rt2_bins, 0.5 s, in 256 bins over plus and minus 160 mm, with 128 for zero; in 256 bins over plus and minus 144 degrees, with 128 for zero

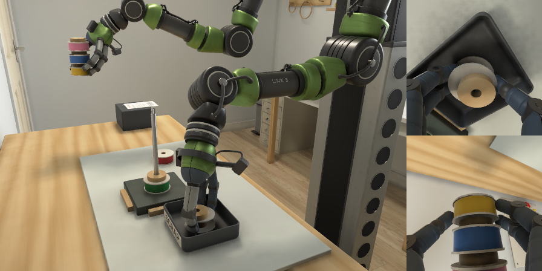R 728 -261 248, 58 35 -73, -52 86 0, 50, tips 0 -33 145, 12 34 147, -12 34 147. L 596 281 35, 0 0 -100, 69 73 0, 39, tips 0 29 146, 12 -27 146, -12 -28 147. Base. Camera 808 758 388, -39 -85 -34, -91 42 0

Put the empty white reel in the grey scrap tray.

0 128 128 128 128 128 128 183 128 128 128 128 128 128 128 128 128 128 128 126 128 128 128 184 128 128 128 128 128 128 128 128 128 128 128 128
